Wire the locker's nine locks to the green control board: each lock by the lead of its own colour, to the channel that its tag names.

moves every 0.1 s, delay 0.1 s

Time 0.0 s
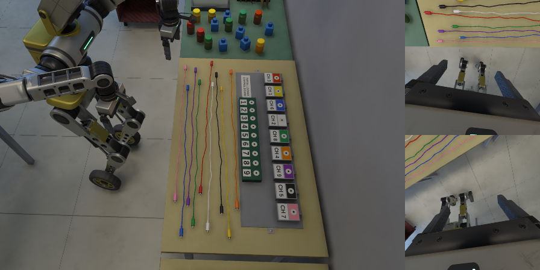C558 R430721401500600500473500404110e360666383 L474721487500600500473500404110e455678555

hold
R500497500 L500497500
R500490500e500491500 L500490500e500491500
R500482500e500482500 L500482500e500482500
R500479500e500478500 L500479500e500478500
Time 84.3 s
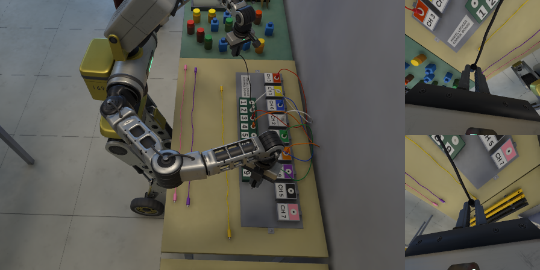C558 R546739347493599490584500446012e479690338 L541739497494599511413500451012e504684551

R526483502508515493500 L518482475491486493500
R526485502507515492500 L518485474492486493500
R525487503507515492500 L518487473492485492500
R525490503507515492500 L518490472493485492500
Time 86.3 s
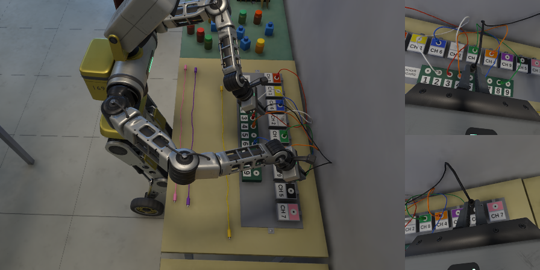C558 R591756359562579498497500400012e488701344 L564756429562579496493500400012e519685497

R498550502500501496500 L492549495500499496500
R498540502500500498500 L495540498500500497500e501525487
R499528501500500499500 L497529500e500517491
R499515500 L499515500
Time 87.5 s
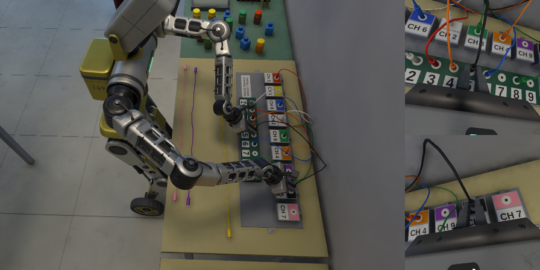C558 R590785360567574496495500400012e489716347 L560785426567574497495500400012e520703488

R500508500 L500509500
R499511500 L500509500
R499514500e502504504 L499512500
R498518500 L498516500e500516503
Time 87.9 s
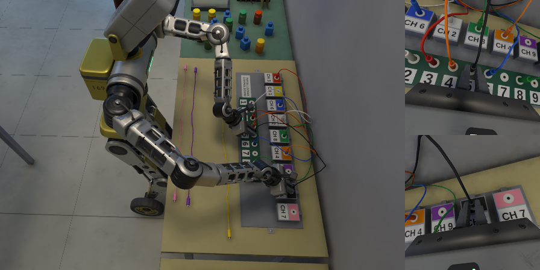C558 R590788360567574497495500400012e490718348 L560788426568574497495500400012e520706487

R498520500 L498516500e500518504
R497518500 L498513500e500511503
R497517500 L498512500e500505501
R498509500 L499507500e500499500
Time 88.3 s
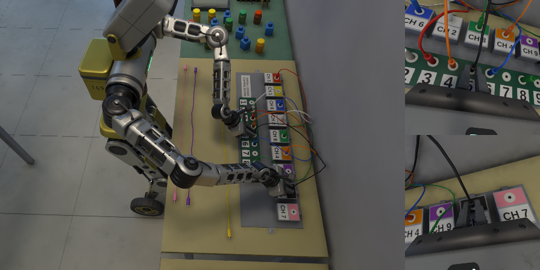C558 R590790360569572497495500400012e490719348 L560790427569572497495500400012e520710488

R499501500 L500501500e501498504
R500499500 L500500500e501499504
Le500499501
hold
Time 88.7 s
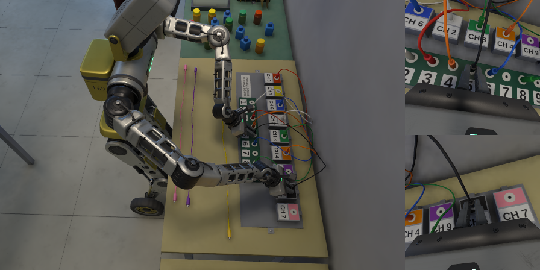C558 R590790360567574497495500400012e490718348 L560790427567574497495500400012e520709489

hold
R499499500500500500511 L500500500500500500511
hold
hold
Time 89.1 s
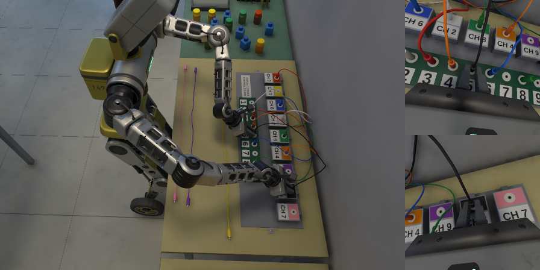C558 R590790360567574497495500400017e490717348 L560790427567574497495500400014e520709489

hold
R500498500 L499498500
R495489500 L495489501
R489479500499499501500 L491479504501501501500
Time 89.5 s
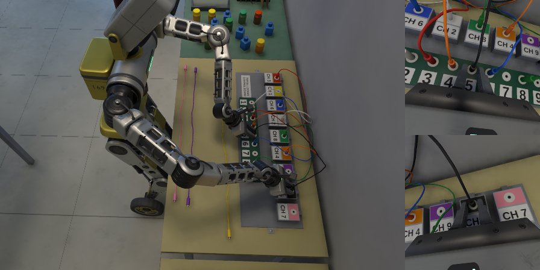C558 R590789360567574497495500400023e490717348 L559789426567574496495500400023e520709489

R481471499495495505500 L484471510505505505500
R473468499491491509500 L479468518509508509500e501465519
R466469500489489511500 L475469525511510511500e500464524
R461473500489489512500 L472472530512511511500e498468528
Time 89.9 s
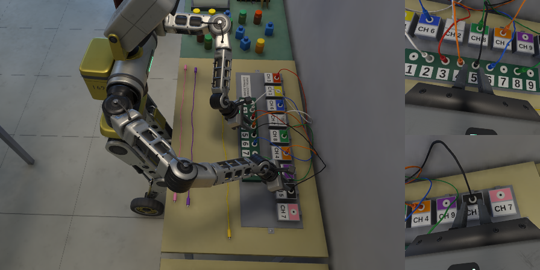C558 R582777360562579496502493400023e485709341 L553778431562579497488506401023e521698495

R457476500489489512500 L470476535511511511500e495469529
R453481499489489512507 L467481539512511512507
R451484499489489512500e478483486 L466485542512510512500
R450488500489489512500e479485488 L466488545512510511500
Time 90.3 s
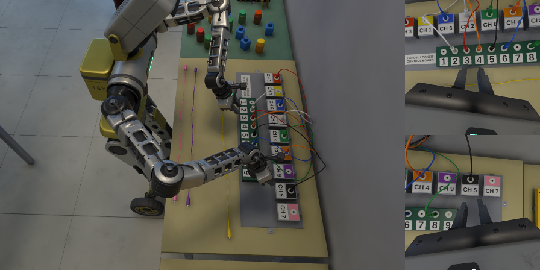C558 R564767361548587491521479404030e475700334 L540767446548588503469520407030e520685508

R449492500490489512500e478490488 L465492547511510511500
R448495499490489512500 L466494547511510511500
R448498499489489512500 L472497544512511512500
R448501500489489512500 L479500540512511512500
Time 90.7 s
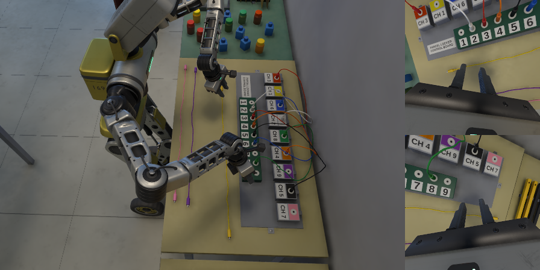C558 R542762361535592485540470413030e466695329 L526762466536593511452528417030e516678523

R449504500489489513500 L486503537512510511500
R450505499489489512500e488498496 L491506535512510511500
R455508498489489512500 L494508535512510512500
R462510498489489512500 L495510535511511511500
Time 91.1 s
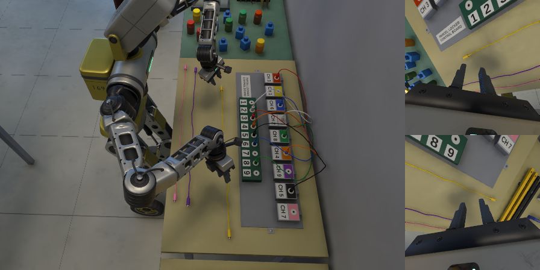C558 R520763362522594474559466427030e458695326 L520763483523594523434533432030e512677533

R472513497489489513500 L495512536511511511500e495511518
R482514496489489512500 L493513537512511511500e496521521
R486516497489489512500 L492515536512510511500e497529521
R486517499489489512500 L490517534511511511500e496529519
